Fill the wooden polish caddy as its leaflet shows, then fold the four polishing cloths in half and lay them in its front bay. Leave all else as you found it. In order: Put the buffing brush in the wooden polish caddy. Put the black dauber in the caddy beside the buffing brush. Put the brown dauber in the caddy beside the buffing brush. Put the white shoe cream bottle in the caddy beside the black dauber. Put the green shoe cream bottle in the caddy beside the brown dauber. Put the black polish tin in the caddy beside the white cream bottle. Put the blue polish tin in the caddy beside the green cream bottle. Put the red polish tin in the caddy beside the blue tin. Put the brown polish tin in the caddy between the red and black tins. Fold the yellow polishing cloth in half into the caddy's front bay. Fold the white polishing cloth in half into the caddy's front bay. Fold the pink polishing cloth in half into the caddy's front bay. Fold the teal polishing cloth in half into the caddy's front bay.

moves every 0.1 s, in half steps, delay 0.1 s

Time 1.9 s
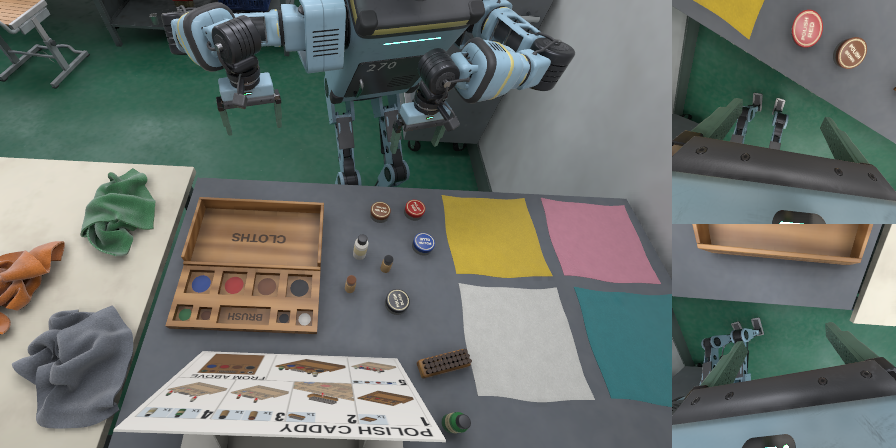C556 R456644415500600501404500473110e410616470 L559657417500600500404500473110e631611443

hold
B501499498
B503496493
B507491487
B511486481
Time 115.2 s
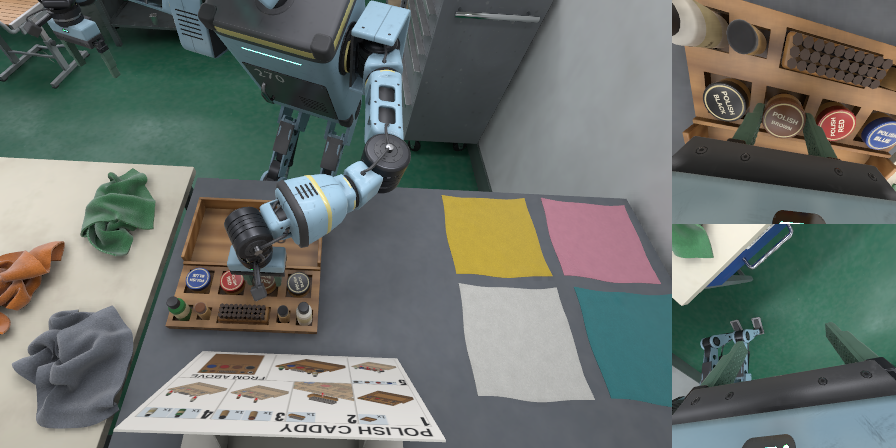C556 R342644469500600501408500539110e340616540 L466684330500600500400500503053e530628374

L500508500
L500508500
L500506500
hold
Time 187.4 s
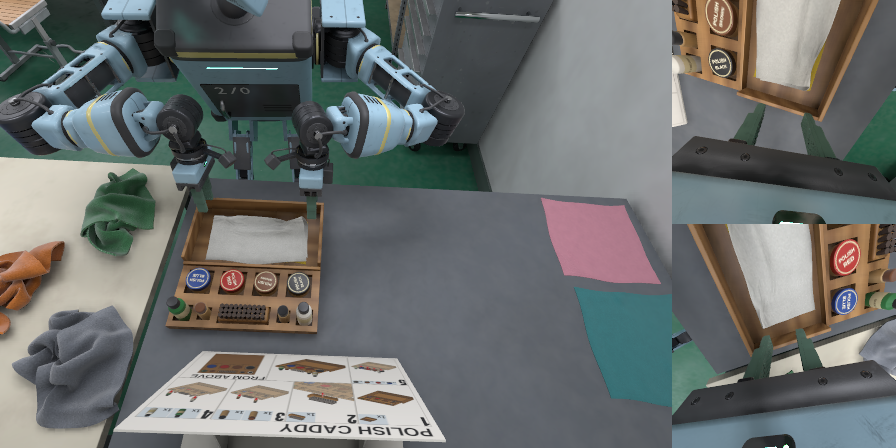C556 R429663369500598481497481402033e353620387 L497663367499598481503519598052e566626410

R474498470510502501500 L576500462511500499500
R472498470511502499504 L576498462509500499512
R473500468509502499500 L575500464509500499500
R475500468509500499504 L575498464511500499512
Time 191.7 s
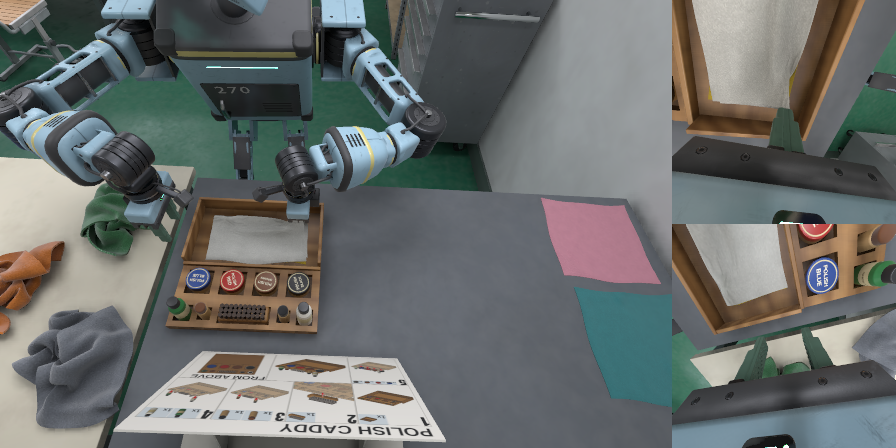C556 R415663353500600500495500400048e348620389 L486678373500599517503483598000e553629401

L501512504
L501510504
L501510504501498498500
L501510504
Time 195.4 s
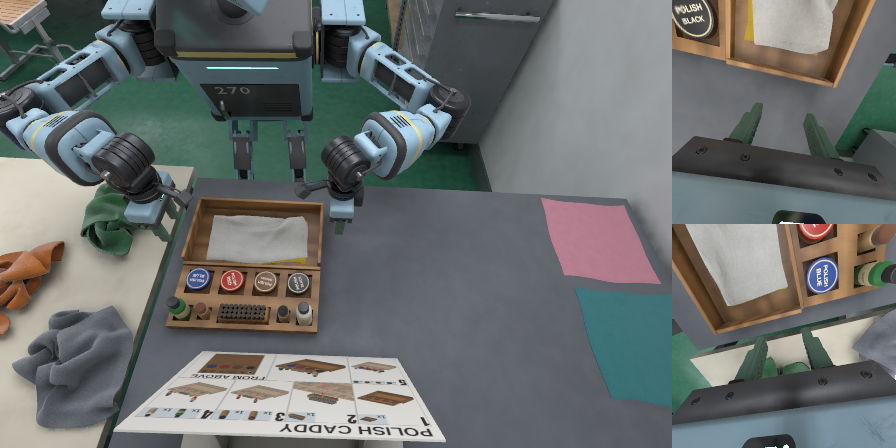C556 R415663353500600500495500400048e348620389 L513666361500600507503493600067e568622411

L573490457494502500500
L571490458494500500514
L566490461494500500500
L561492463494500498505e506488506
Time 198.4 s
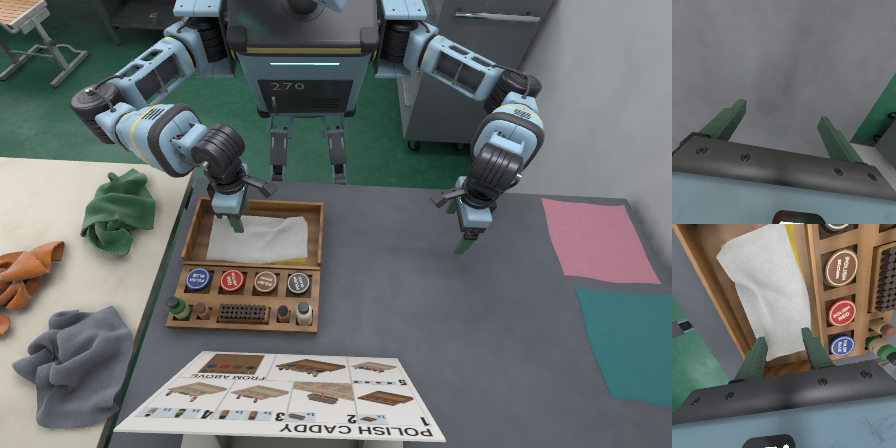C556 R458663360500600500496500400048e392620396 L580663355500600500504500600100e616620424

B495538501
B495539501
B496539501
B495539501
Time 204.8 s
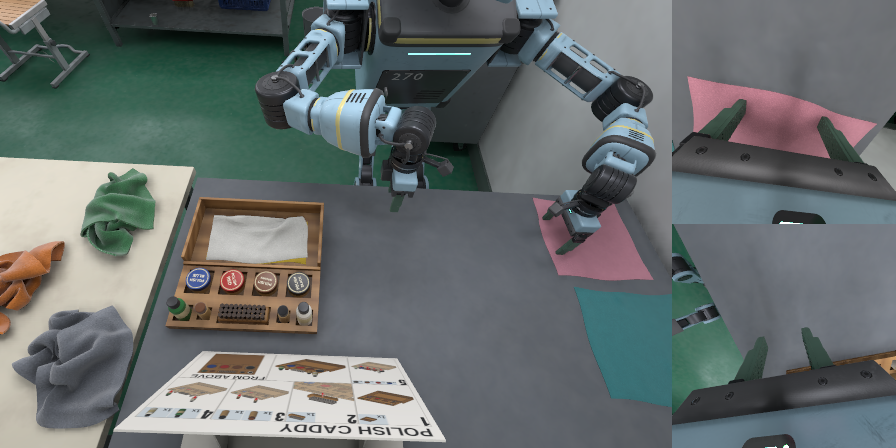C556 R543663376500600500498500400048e475620411 L656691371501600500502500600100e693632438

L453506501
L455506502
L453504501
L451504501
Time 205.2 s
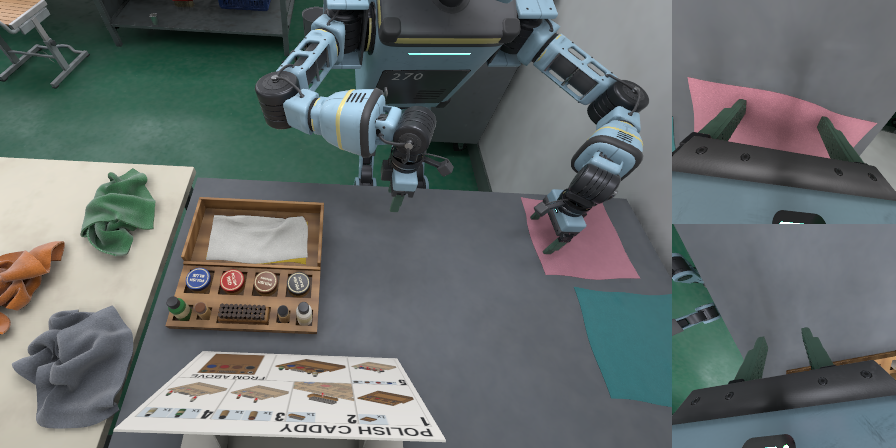C556 R543663376500600500498500400048e475620411 L647691371501600500502500600100e689633435

L453504501
L456504500
L454506499
L453504501
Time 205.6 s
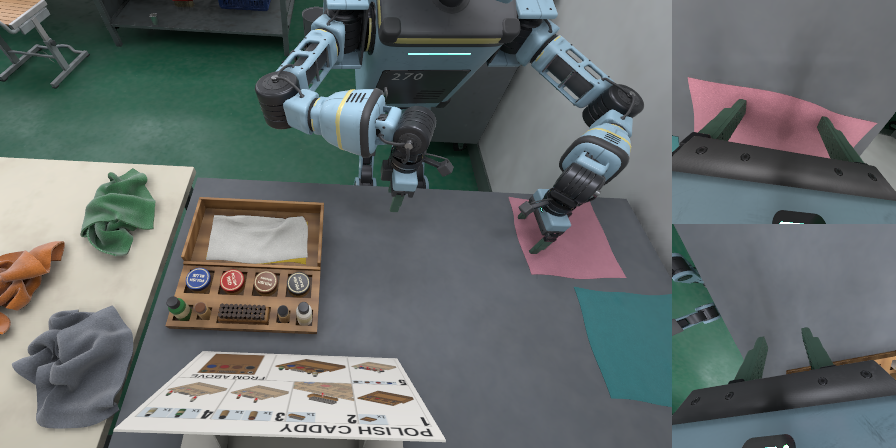C556 R543663376500600500498500400048e475620411 L638691372501600500502500600100e685634432

L453504501499500502500
L454504499
L453504501
L453504501
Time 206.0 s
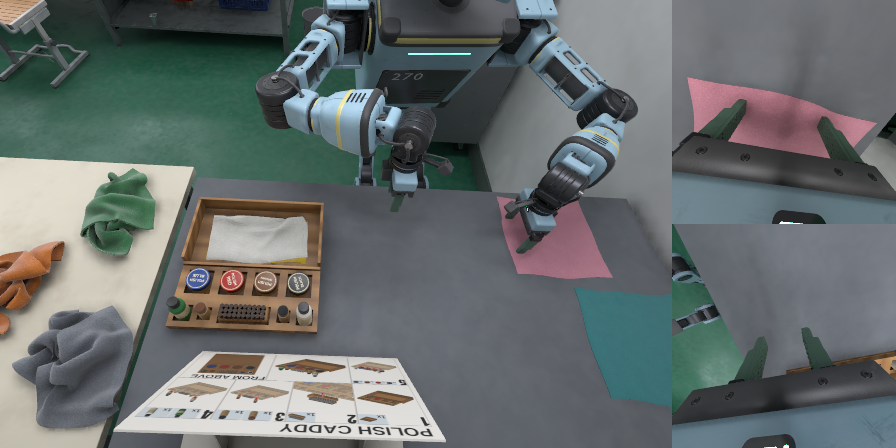C556 R543663376500600500498500400048e475620411 L628691372500600500502500600100e680635429

L455504502
L453504501
L453504501
L456504500
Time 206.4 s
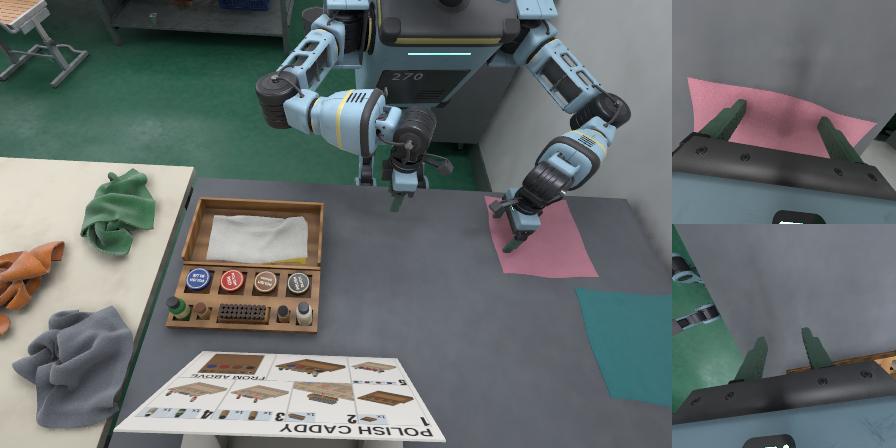C556 R543663376500600500498500400048e475620411 L619691372500600500502500600100e675636426

L456504500
L453504501
L453504501
L453504501
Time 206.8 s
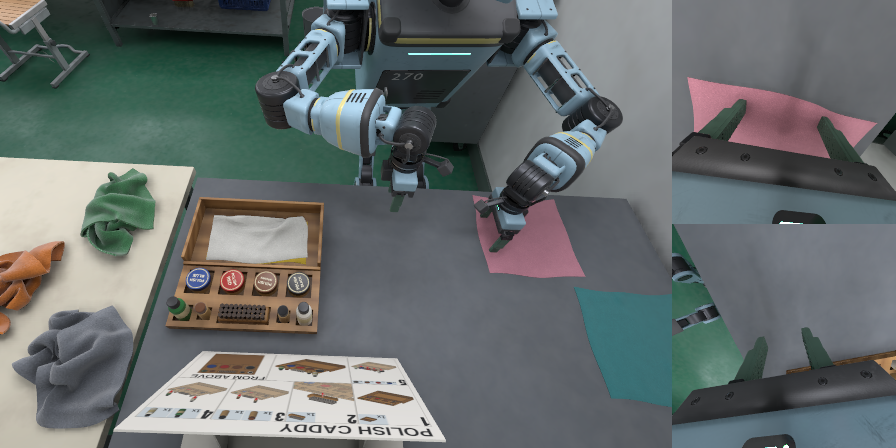C556 R543663376500600500498500400048e475620411 L610691372501600500502500600100e668637423

L455504502
L453504501
L453504501
L455504502
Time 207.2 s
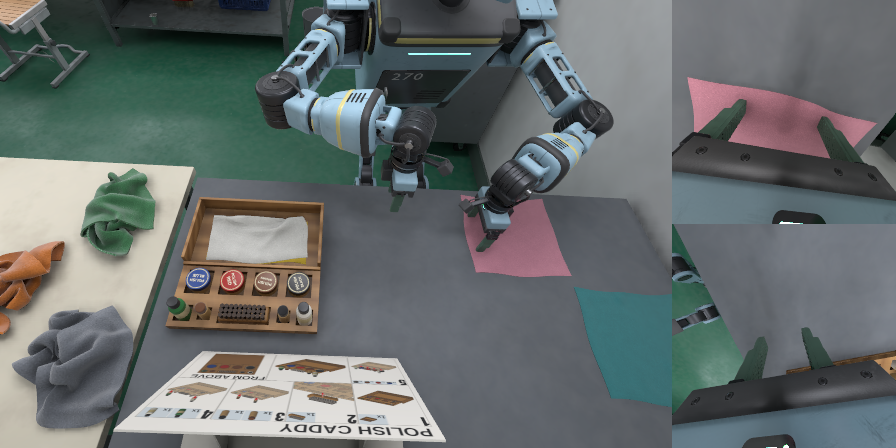C556 R543663376500600500498500400048e475620411 L601691372501600500502500600100e662637420

L462504500
L468504500
L478504501
L485504501
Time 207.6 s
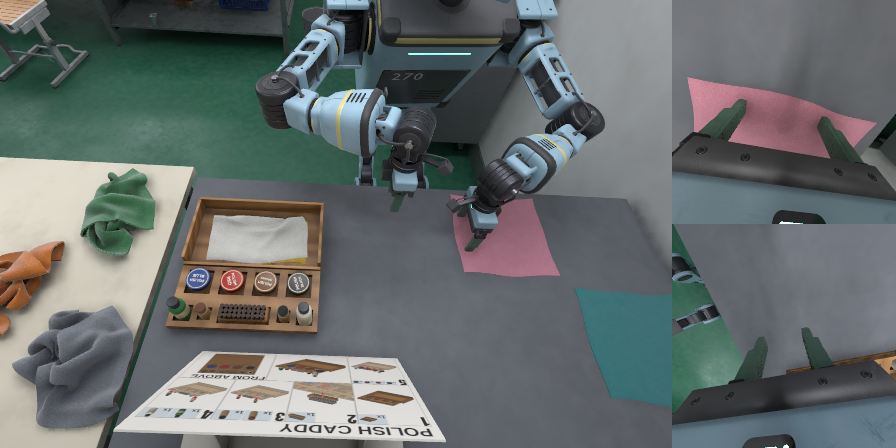C556 R543663376500600500498500400048e475620411 L595691373501600500502500600100e657638419

hold
hold
hold
L496498501499500502497
R500502500 L496490501499500502493
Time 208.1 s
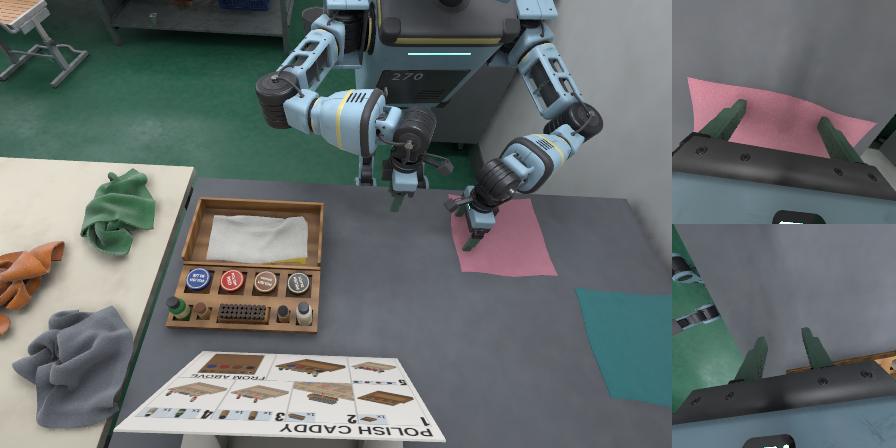C556 R543663376500600500498500400048e475620411 L595691373500600500502500600100e656638419

R500502500 L500476500
R502504501 L503464499498500499497
R506506500 L504456499
R515508499 L513458500499500502494
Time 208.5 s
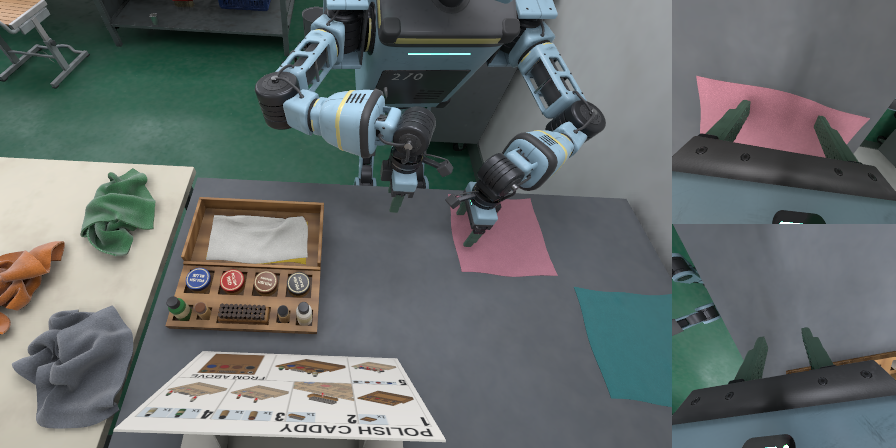C556 R543663376500600500498500400048e475620411 L594685373500600499503501600090e657635418

R532510498 L532468500
R551512498 L551478500500500500493
R566516497 L563488500
R575516496 L570494500500498500493
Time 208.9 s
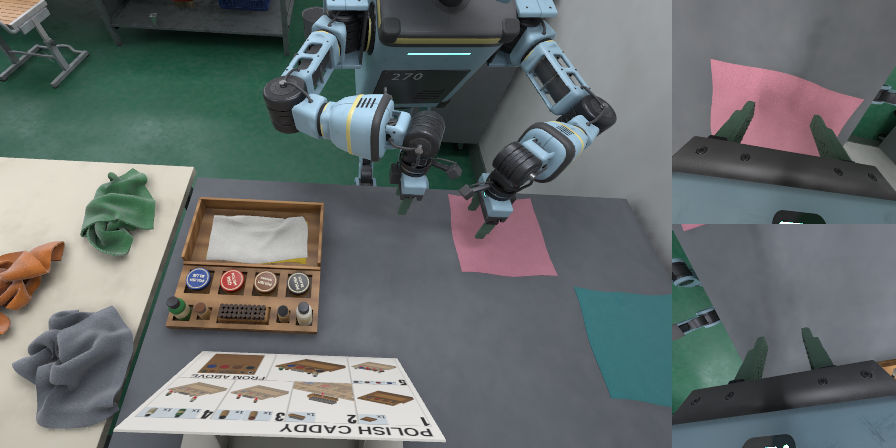C556 R552666376500600500498500400048e484622408 L603679373500600499503501600077e665632420

R577516496 L573496501e556492523
R577516496 L573496501502500501494
R577516496e569500489 L574494500
R577516496 L573494501500500500493
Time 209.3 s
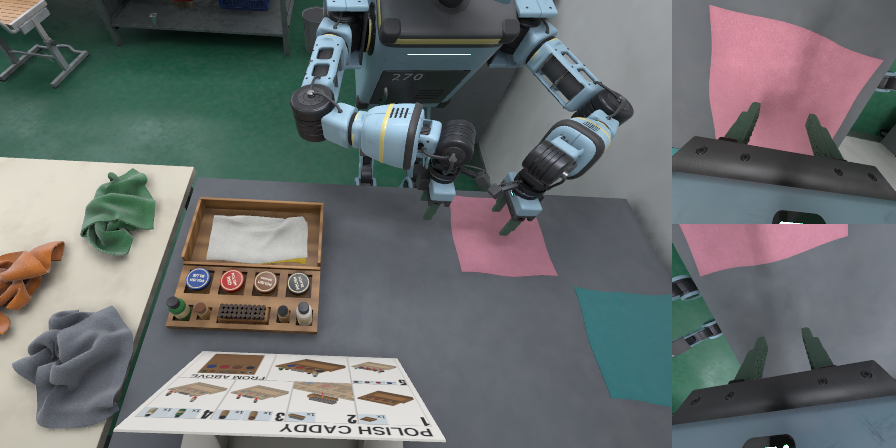C556 R569669375500600501497501400048e500623404 L619678373499600500502500600064e677631426

R577516496 L573496501
R577518496 L573496501501500498495
R573516497 L570496500
R565514496 L561496499500500500500
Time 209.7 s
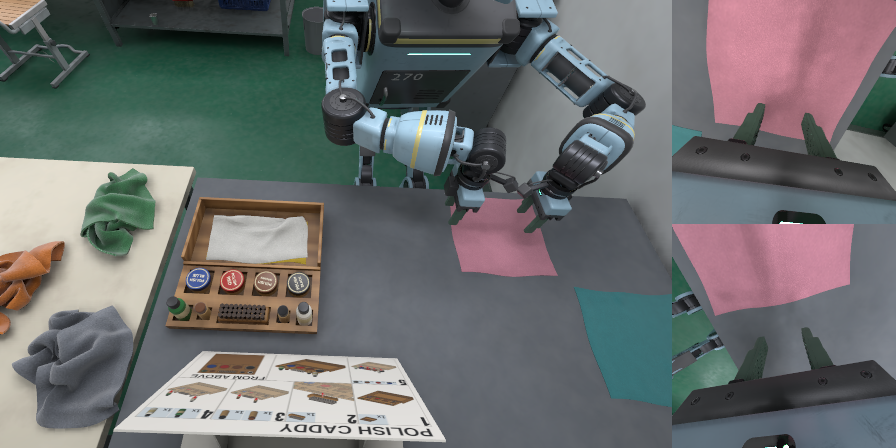C556 R586673374500600501497501400048e516624404 L635677373499600500502500600052e686630432

R547510497 L546496501
R528508499 L527498501
R511504499 L511500499
L503500499500500500497
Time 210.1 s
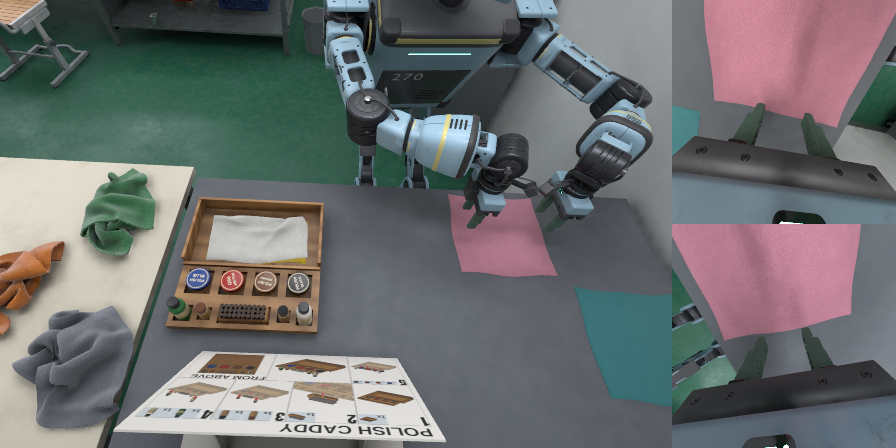C556 R595675374500600501497500400048e524625405 L643676373499600500502500600052e690630435

hold
hold
hold
hold
R502506501 L500506500
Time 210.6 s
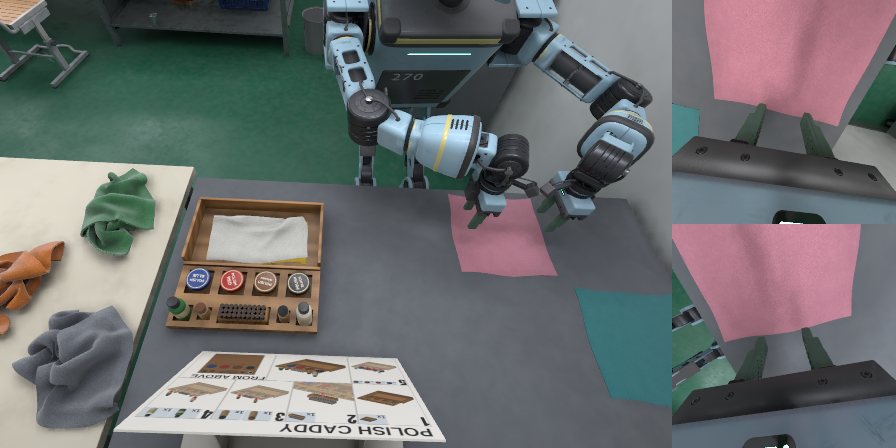C556 R595675374500600500497500400048e524625405 L643676373499600499502501600049e690630435

R502514501 L500512500
R504528501 L503524499501500498500
R504536501498498499500e499512502 L505534497
R503542503 L505538497
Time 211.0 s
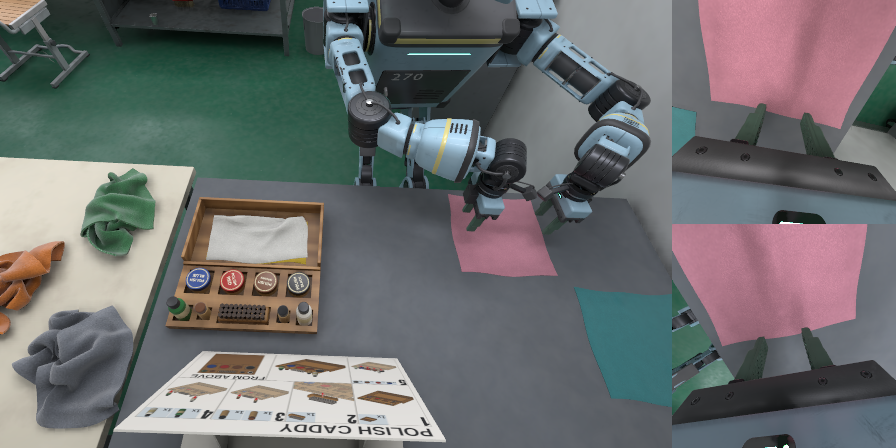C556 R596680374500600500498500400048e524627405 L644681373500600500502500600049e689632435

R501540503 L504538499
R501536503 L503534499501500498500
R501530498 L500530500
R498522499 L500520500e500502500
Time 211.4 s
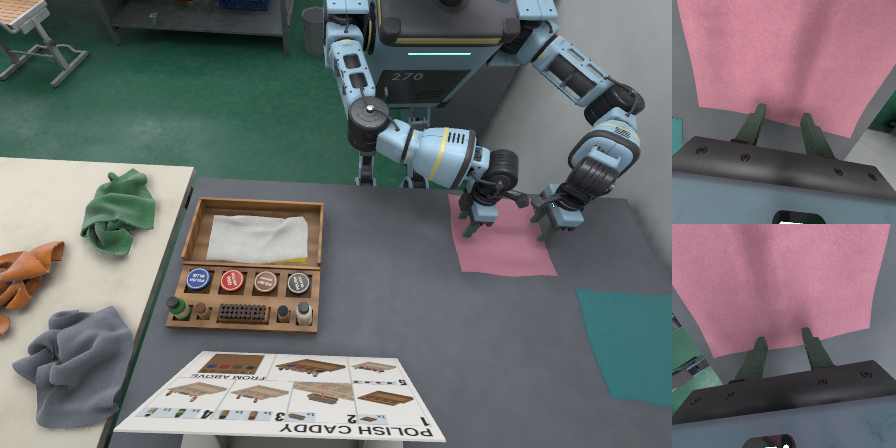C556 R596688375500600500498500400048e525631406 L644688372501600500502500600049e689635435

R500512500 L502512501
R500504500
R500502500 L500502500
hold
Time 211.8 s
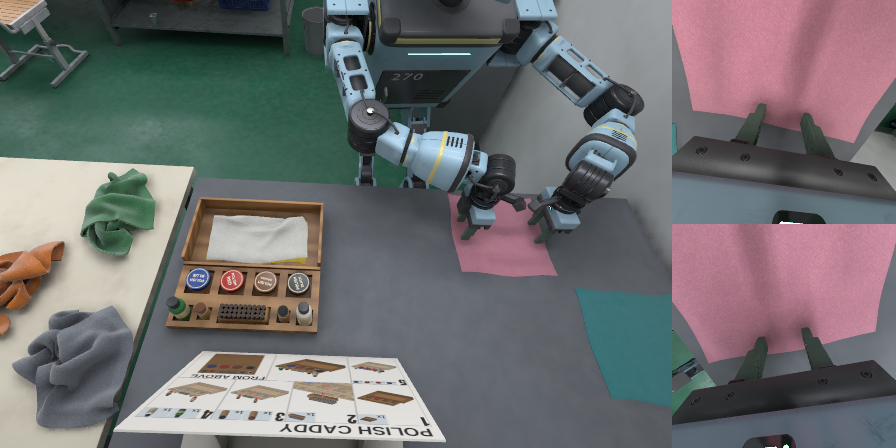C556 R596690375500600500498500400048e525632406 L645690372501600500502500600049e689635435

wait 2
R500502500 L500502500
R500506500 L500506500
R500508500 L500508500
R500508500 L500508500
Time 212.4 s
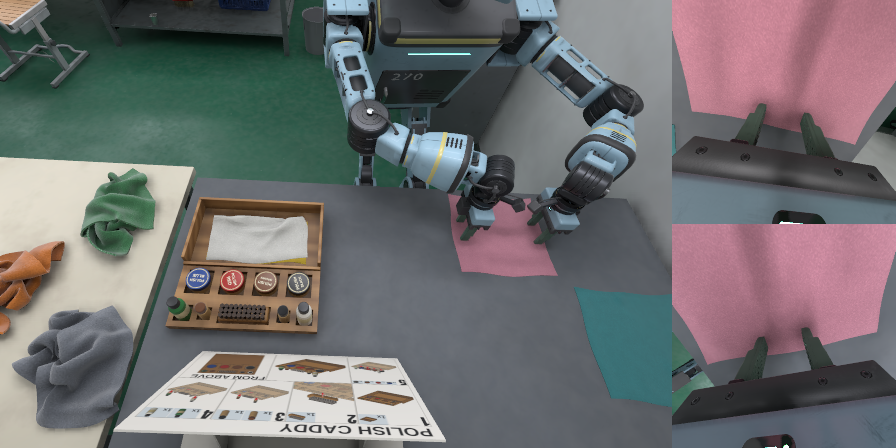C556 R596691375500600500498500400048e525632406 L645691372501600500502500600049e689636436

R500508500 L500506500
R500508500 L500506500
R500510500 L500508500
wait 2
R500508500500500500495 L500508500500500500494
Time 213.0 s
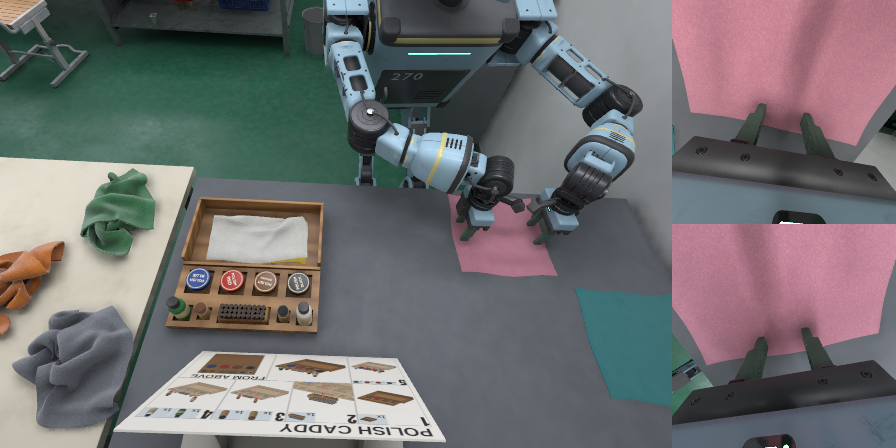C556 R596691375500600500498500400048e525633406 L645691372501600500502500600049e689636435

hold
L500506500
hold
R501506496498500499495 L500508500500500500495
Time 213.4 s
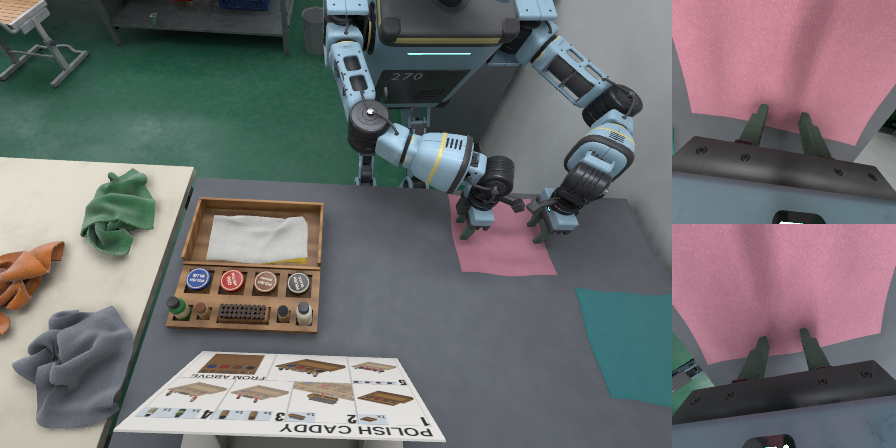C556 R596691375500600501498501400044e525633406 L645691372501600500502500600044e689636435

hold
R499508496
hold
R499508496497502501494 L501508498499500502494
hold
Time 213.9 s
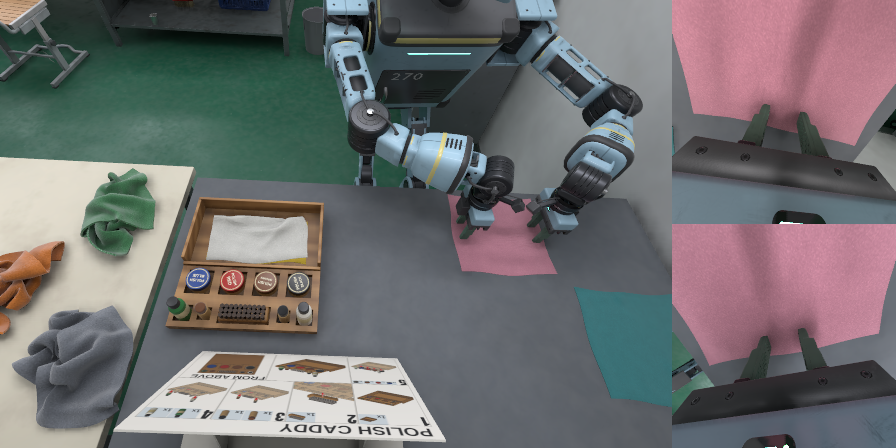C556 R596691375500600500498500400034e525633406 L644691373501600500502500600034e689636436

R499506496498500499500 L501508498500500500500
hold
R499508496498500499495 L501508498500500500495
hold
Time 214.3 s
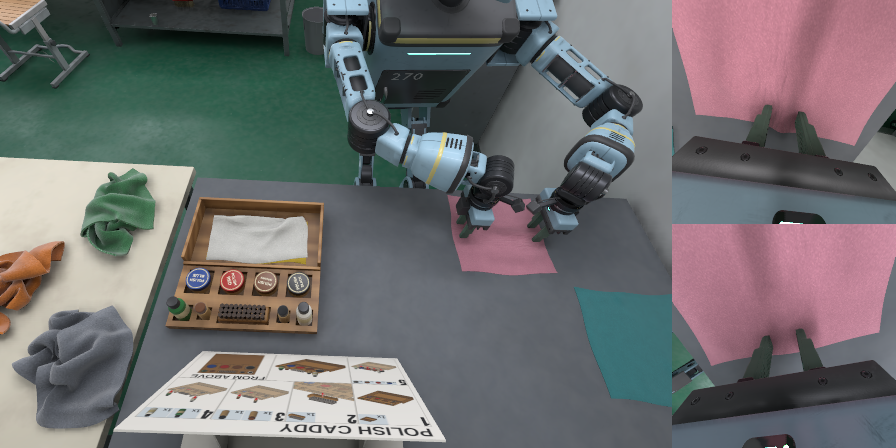C556 R596691375500600500498500400029e525633406 L644691373500600500502500600029e689636436

hold
hold
R499508496500500500494 L501508498500500500494
hold
hold
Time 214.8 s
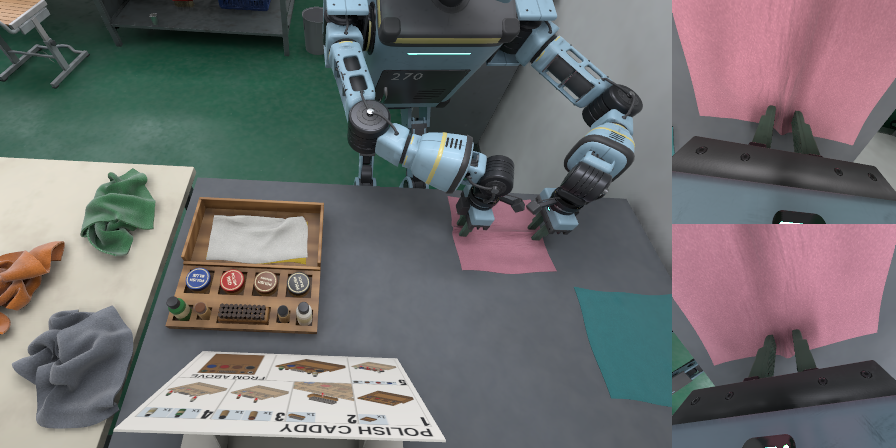C556 R596691375500600501498501400024e525633406 L644691372500600500502500600024e689636436

hold
R499508496497500501494 L501508498500500500494
hold
hold
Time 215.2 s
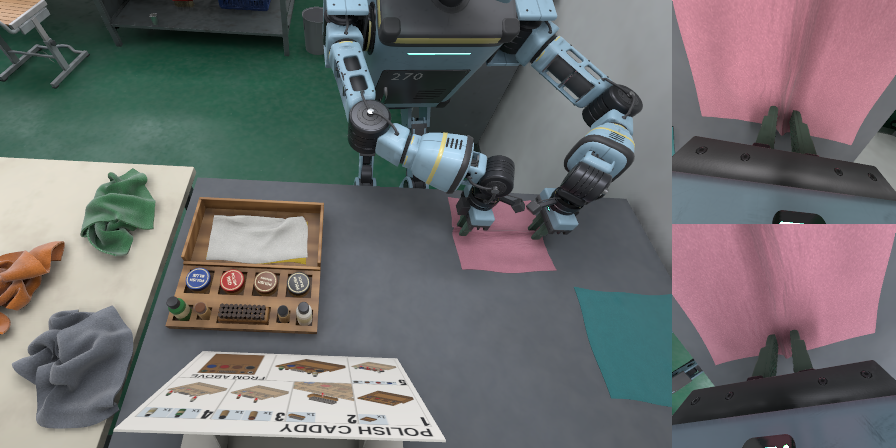C556 R596691375500600500498500400019e525633406 L644691372500600500502500600019e689636436

hold
R499508496500500500495 L501506498500500500495
hold
R499506497 L502508501
hold
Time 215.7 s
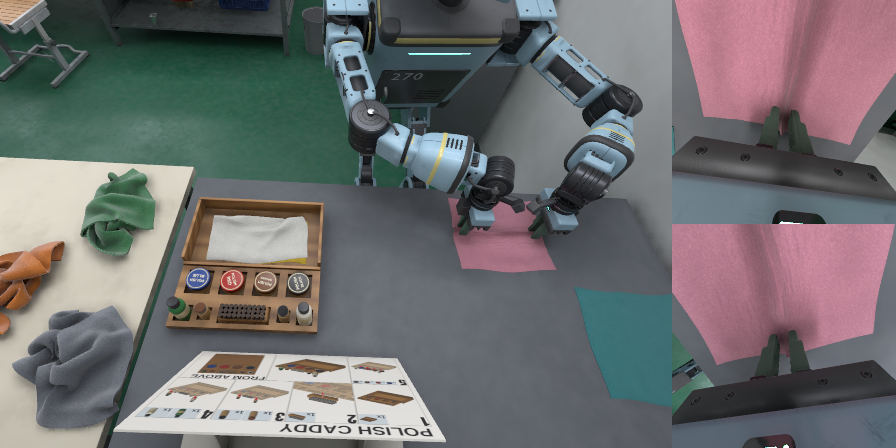C556 R596691375500600500498500400014e525633406 L644691372500600500502500600014e689636436

R499508497498500499495 L503508499500500500495
hold
hold
hold
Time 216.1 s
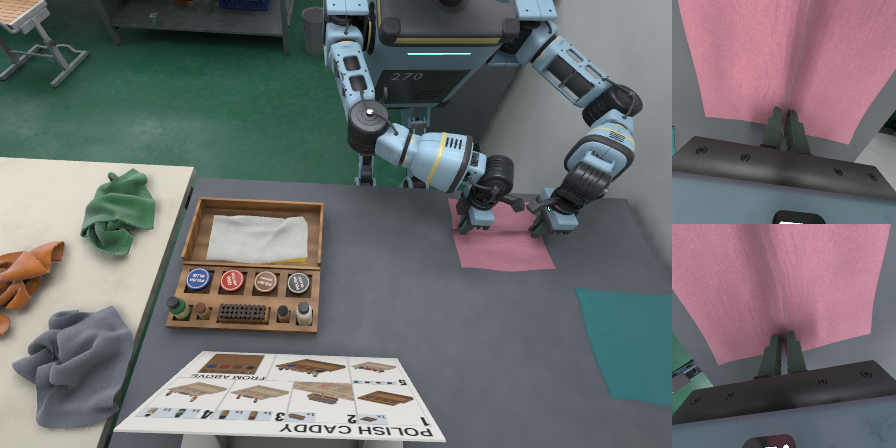C556 R596691375501600500498500400009e525633406 L644691372500600499502501600009e689636436

R499508497499500502497 L503508499500500500497
hold
R499508497500500500503 L502508501502500501504
hold
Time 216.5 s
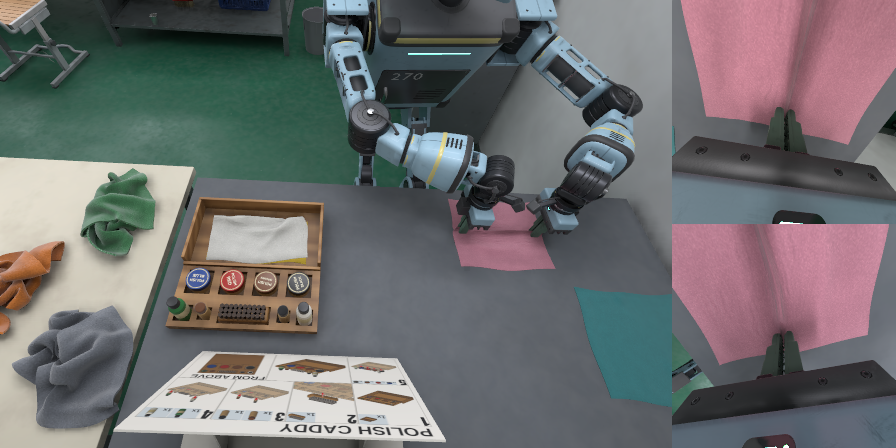C556 R596691375500600500498500400004e525633406 L644691372500600500502500600004e689636436

R499508497500500500495 L502508501501500498495
hold
hold
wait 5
R499500497 L502502501
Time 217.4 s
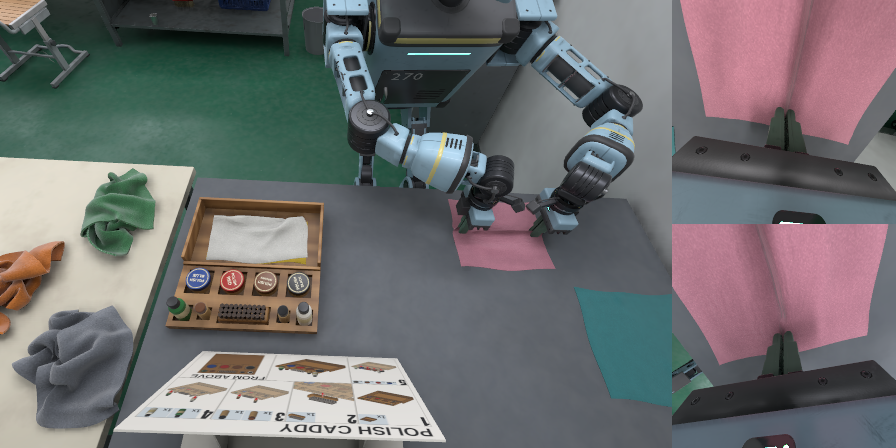C556 R596691375501600500498500400002e525633406 L644691372501600499503501600002e689636436

R499492497 L502494501
R498476499 L503476499
R498458499 L501458498
R498448499 L500448500
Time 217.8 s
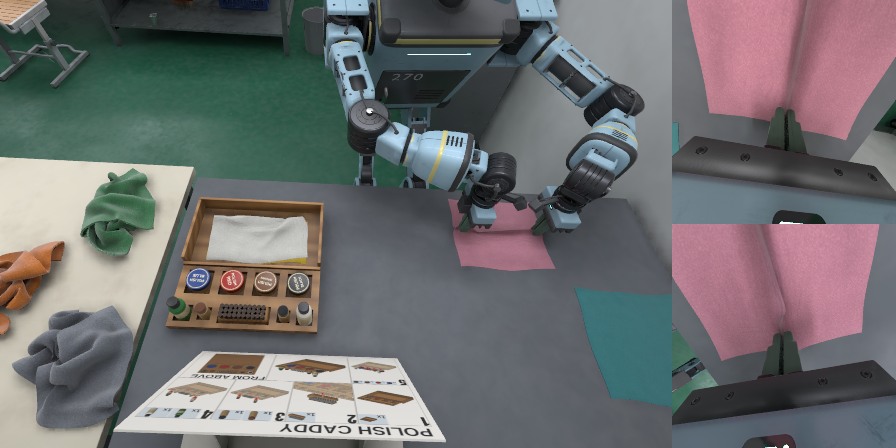C556 R596686375501600500498500400002e524630406 L645686372501600500503500600002e689634435

R500444500 L499446502
R500446500 L502444501
R500446500499502502500 L500446500501500503500
R499446502 L500444500
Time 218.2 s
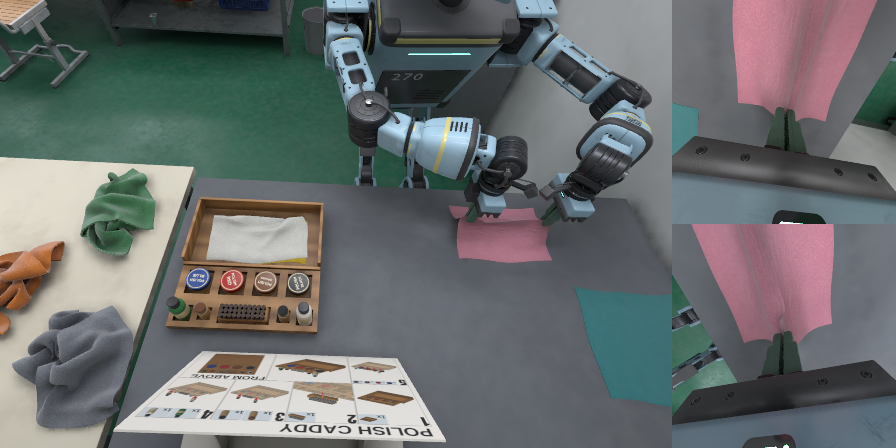C556 R596674374500600499498499400002e524625405 L645674372500600500502500600002e689629435

R500444500 L500446500
R498446499502500501500e504464499 L501444498
R498446499 L501446498
R494446498 L496448499e494468492
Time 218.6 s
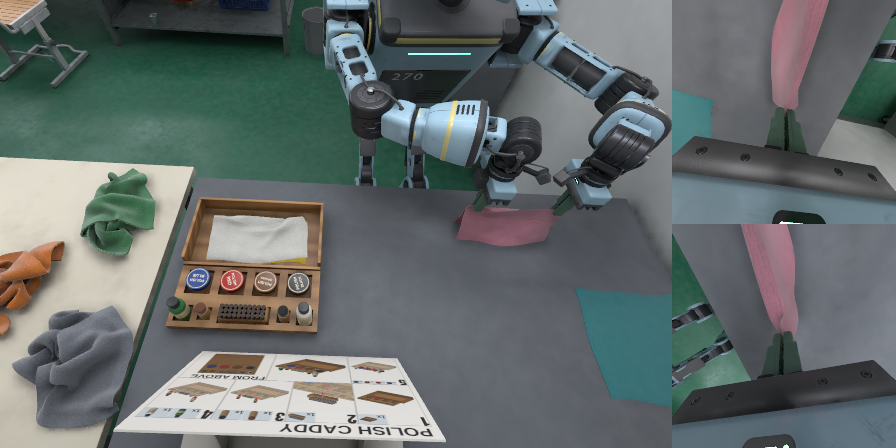C556 R596662374500600500498500400002e525617405 L645662372499600500503500600002e689624433

R487450496 L489450496e492460491
R471458486 L472458489e477460480
R452470480 L455470478e465470473
R441480474 L443480475
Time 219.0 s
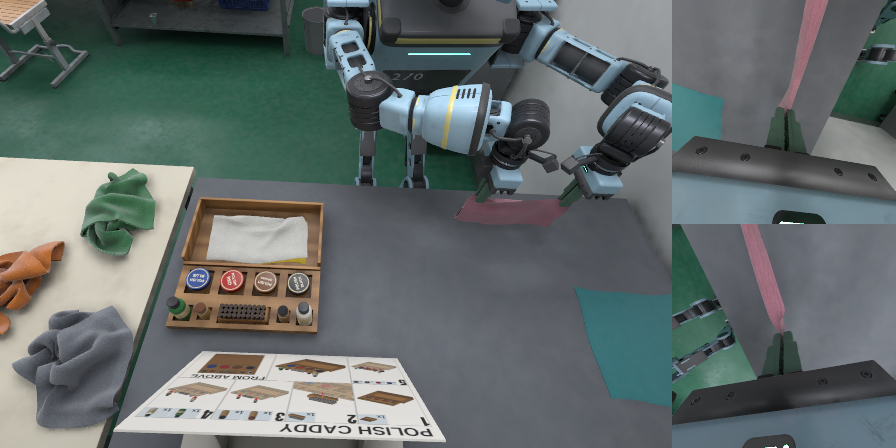C556 R590653372500600500498500400002e521613405 L639653370500600500503500600002e684616429

R437488473 L439486473
R439488473 L441490474
R439488473 L439490473
R437488473 L439488473
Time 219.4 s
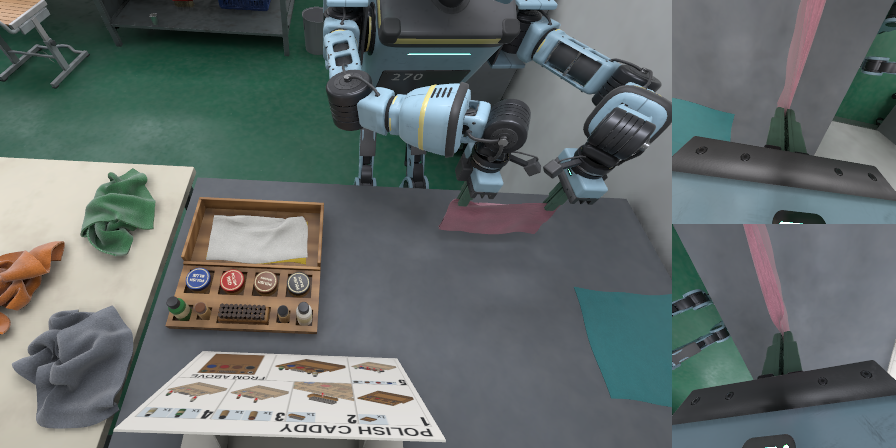C556 R576650366500600500498500400002e511612404 L625650364500600501503499600002e672614422

R437490475 L439488473
R441490476e461492502 L442490476
R446490478e463488504 L450492479
R461492483 L463494483
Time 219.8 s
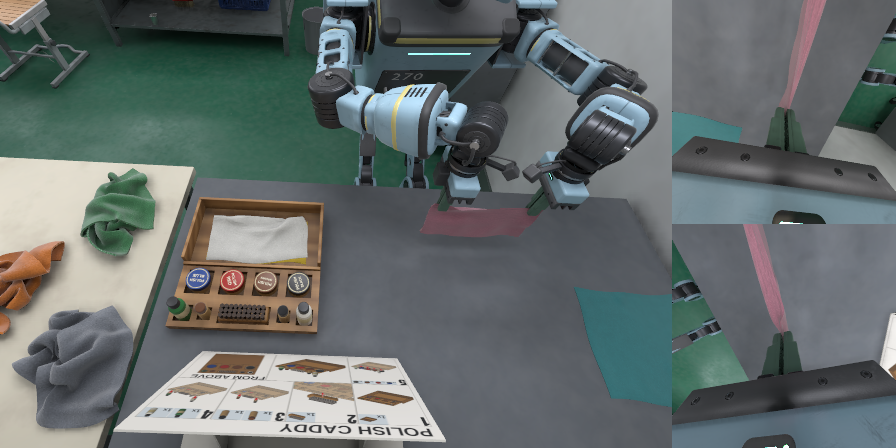C556 R563647360500600500498500400002e502611404 L613648359500600500502500600002e659612417

R478496490 L478498490
R491498495 L493498496
hold
R500500500
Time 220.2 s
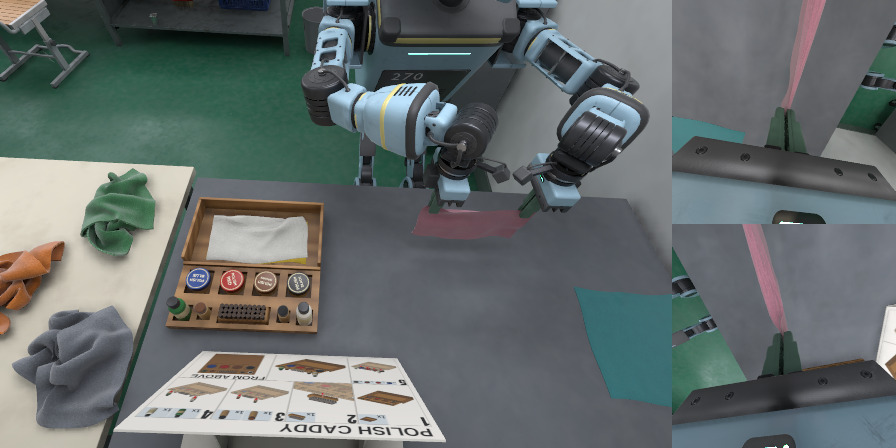C556 R561647359500600500498500400002e501610404 L610647357500600500502500600002e656611416

L500500500
hold
B500499500
B500497500
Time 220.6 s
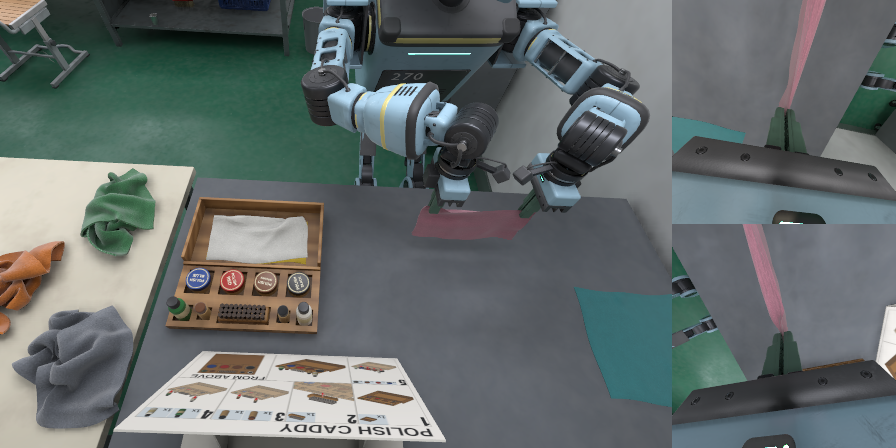C556 R560647359500600500498500400002e500610404 L610647357500600500502500600002e656611416

B501494500
B501491500
B502489500
B502486500
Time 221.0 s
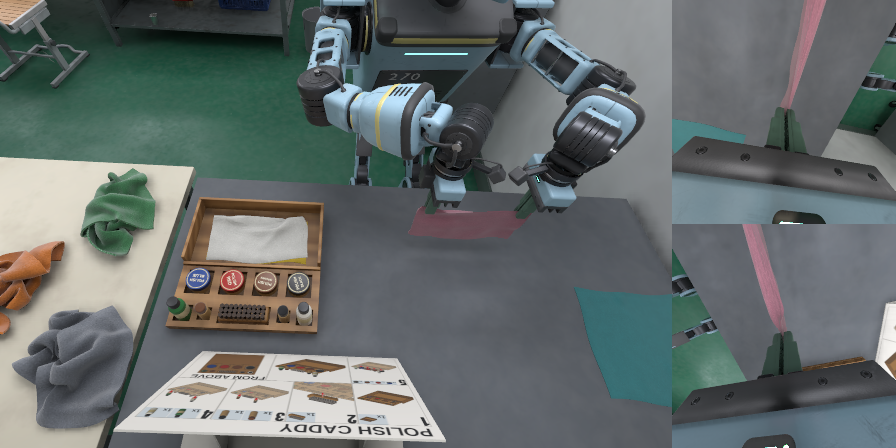C556 R557647358500600500498500400002e497610404 L606647357500600500502500600002e652611416

B502484500
B502481500
B503479500
B503477500
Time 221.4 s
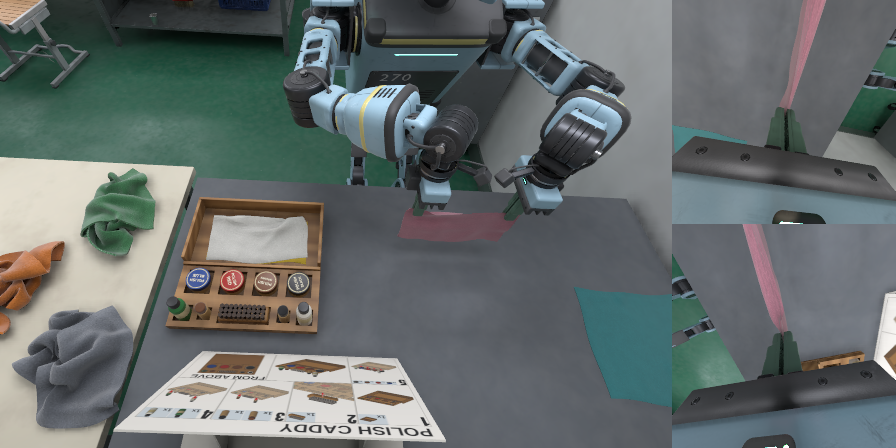C556 R549647357500600500498500400002e489610402 L598647355500600500502500600002e644611414

B503475500
B503472500
B504470500
B504469500
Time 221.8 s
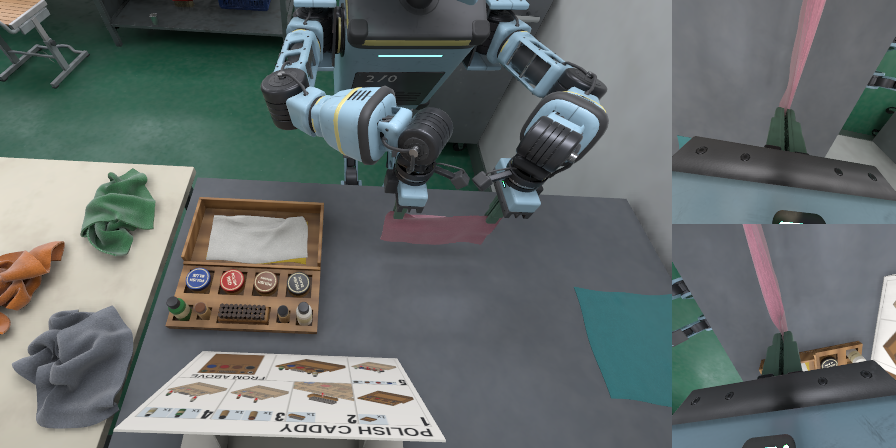C556 R537647354500600500498500400002e477610399 L586647353500600500502500600002e633611412

B504468500
B504466500
B504464500
B505463499
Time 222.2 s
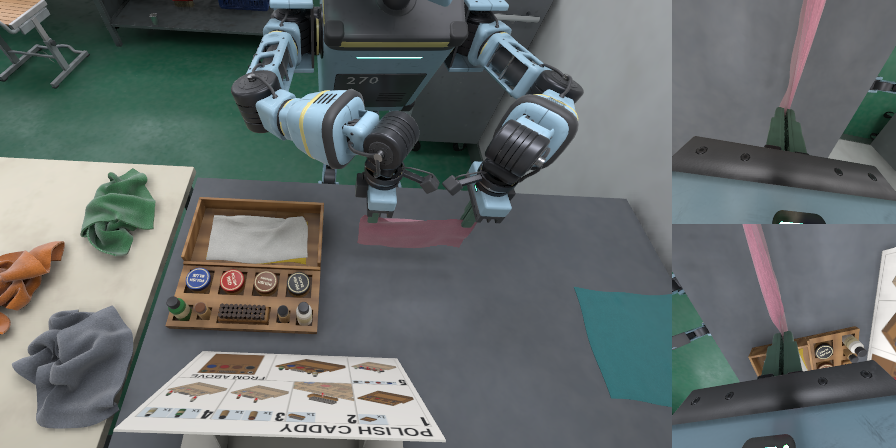C556 R523647351500600500498500400002e463610397 L572647350500600500502500600002e618611409

B505462499
B505461500
B505461501
B505461500
